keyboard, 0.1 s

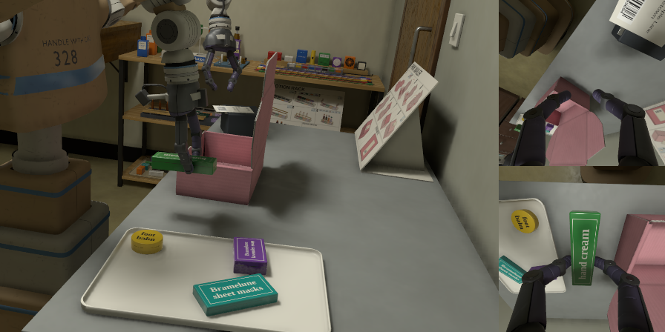R -76 316 889, 17 98 -4, 17 1 99, 28, tips 0 -21 146, 0 23 146. L -48 262 1369, 12 94 -33, 82 9 57, 33, tips 0 25 146, 0 -25 147. Base. Camera 1212, 3 33 94, 100 -10 0

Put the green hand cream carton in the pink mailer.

R> d8 w25 x15
